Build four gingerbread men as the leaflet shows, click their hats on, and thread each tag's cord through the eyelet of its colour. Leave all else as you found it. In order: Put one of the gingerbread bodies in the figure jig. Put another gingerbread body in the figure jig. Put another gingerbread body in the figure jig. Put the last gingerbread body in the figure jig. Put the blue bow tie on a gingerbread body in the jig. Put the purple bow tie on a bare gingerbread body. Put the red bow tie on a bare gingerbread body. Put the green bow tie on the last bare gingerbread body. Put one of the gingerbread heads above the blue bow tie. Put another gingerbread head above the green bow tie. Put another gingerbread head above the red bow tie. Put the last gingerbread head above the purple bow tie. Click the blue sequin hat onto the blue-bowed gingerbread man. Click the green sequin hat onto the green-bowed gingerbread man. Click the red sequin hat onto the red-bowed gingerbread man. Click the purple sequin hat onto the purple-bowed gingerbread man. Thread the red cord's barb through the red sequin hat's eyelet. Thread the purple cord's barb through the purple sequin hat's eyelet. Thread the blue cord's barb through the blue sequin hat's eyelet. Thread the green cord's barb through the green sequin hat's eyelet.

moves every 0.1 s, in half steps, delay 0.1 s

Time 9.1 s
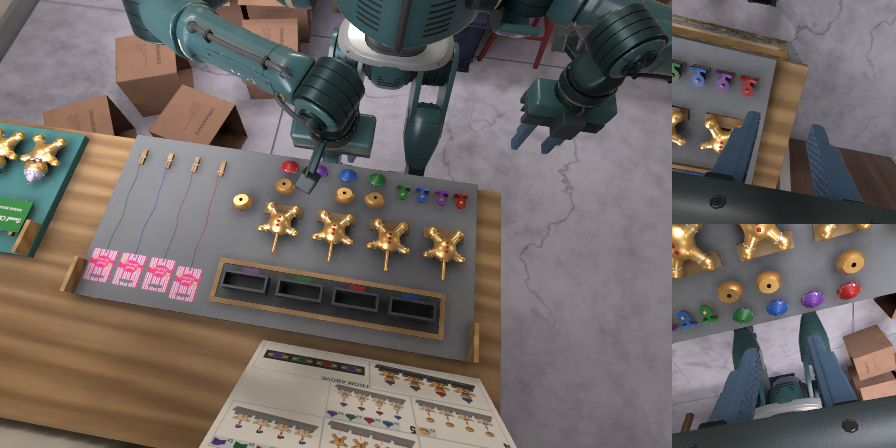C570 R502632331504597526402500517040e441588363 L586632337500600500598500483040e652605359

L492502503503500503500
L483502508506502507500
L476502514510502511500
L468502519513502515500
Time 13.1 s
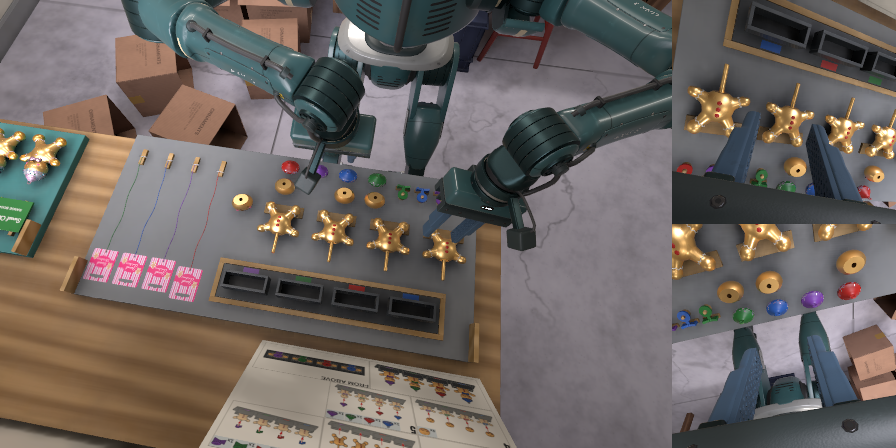C570 R502632331504597526402500517040e441587363 L546637302476596488403477511040e627594340

L534496557533506475500
L532490551529508480500
L528486545525508483500
L524486539521508483500
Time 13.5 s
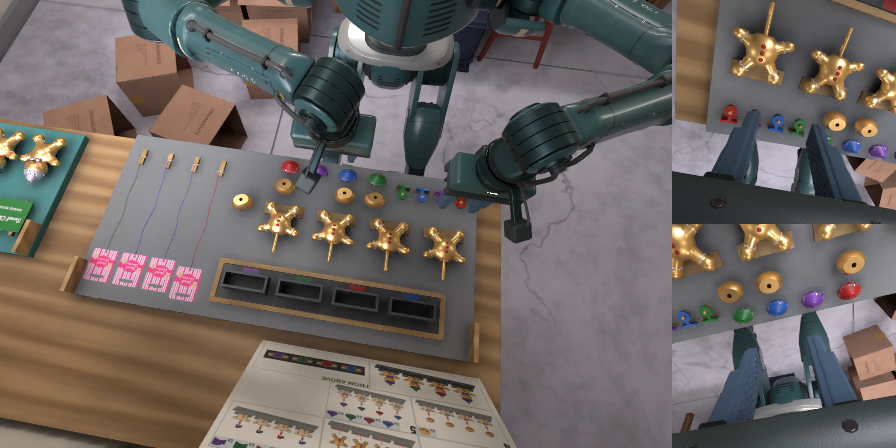C570 R502632331504597526402500517040e441587363 L553636312490599509401489512040e625592339

L520486533520506485500
L517486527516506488500
L514488522513504490500
L511490516510504493500
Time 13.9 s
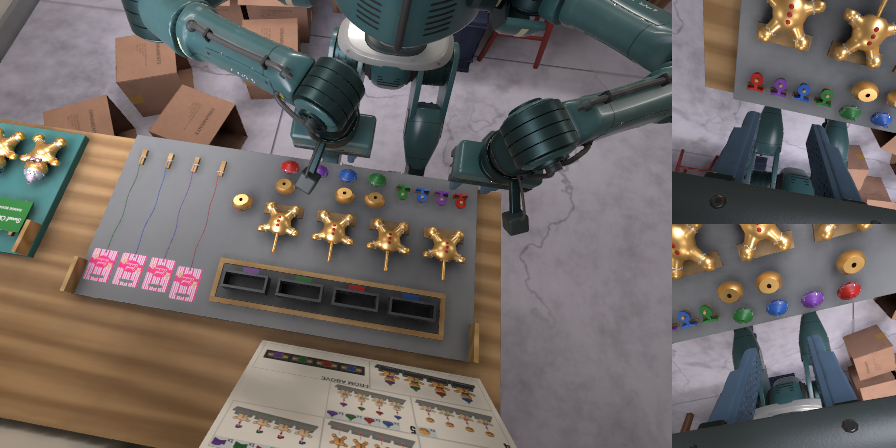C570 R502632331504597526402500517040e441587363 L557633319502598522401498516040e623591339

L507494510
L503498503503500499500
hold
hold
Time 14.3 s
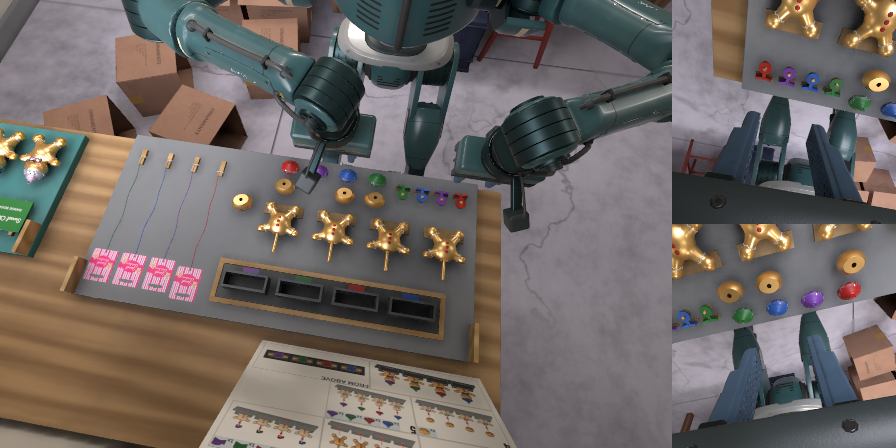C570 R502632331504597526402500517040e441587363 L559632321504597526402500517040e623591339

R499504497 L499504497
R498520486 L498520486e493502497
R496540470 L493540471
R492560453 L492560455
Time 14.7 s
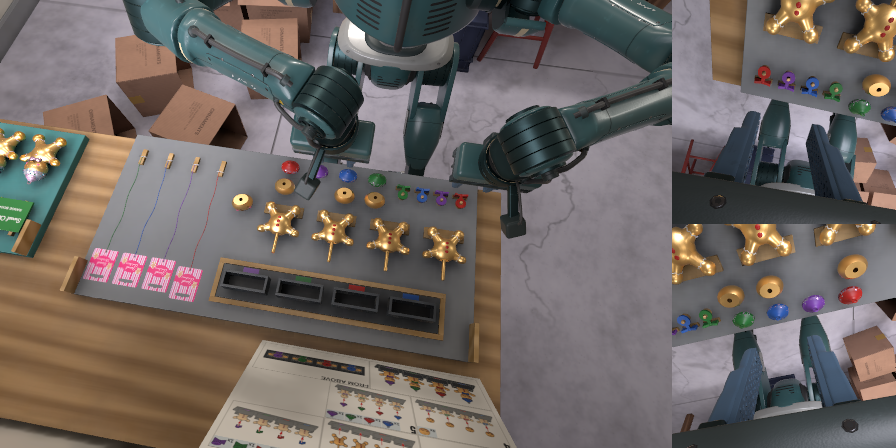C570 R501636328504597526402499517040e442590362 L558636318504597526402500517040e621592338

R492574444 L492576444
R490582439e521542481 L492584440
R491582437e528538482 L490584439
R492578440e532538481 L489580441498502499500
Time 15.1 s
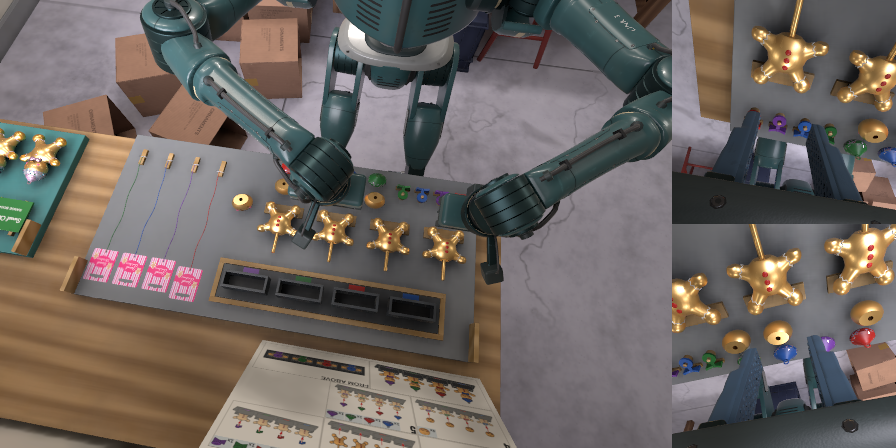C570 R499652316504596526402500517040e446597359 L556651306504596526401500517040e616599335

R492572444498500499500e535540480 L490572448
R493558456e531532485 L493558457
R496540470 L496542470
R498520484 L498520486
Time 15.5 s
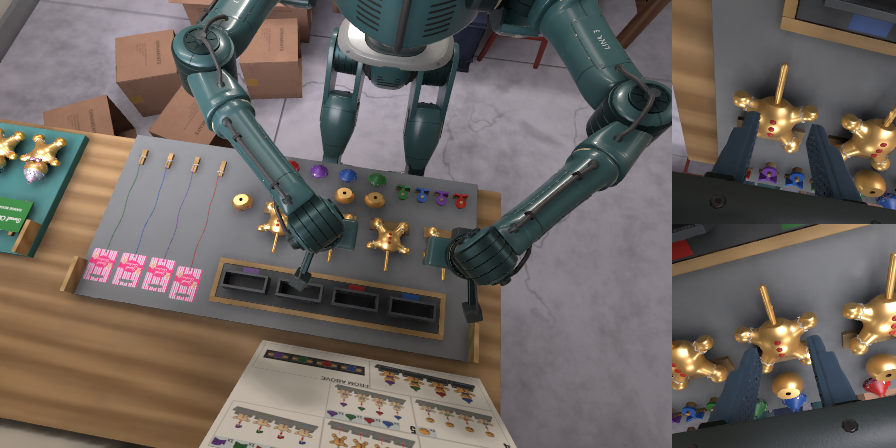C570 R497666306504596526402500517040e453605354 L554666295505596526402500518040e607606332

R498506495 L500506496
hold
hold
R506512487 L505508489500498500480
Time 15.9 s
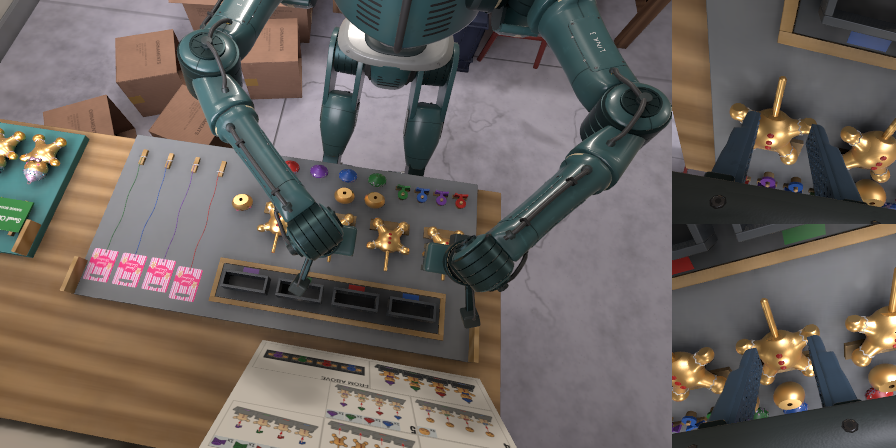C570 R497667304504597526401500517040e455607354 L554667294505597525402500518040e605608331

R510524476500500500480 L510516478499496502500
R509528480 L508522482
R503526488 L504522491
R501524494 L501520498
